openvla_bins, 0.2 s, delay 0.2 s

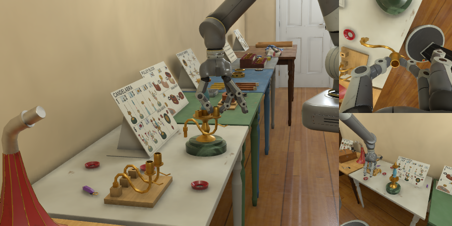R 165 -19 1504, 5 97 24, 100 -6 2, 15, tips 0 -22 175, 30 101 174, 0 17 177, -30 94 176. Base. Camera 1374, -5 -97 -24

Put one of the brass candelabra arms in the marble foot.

157 101 156 128 130 128 1 128 128 128 128 128 128 128 128 128 128 128 128 128 128 128
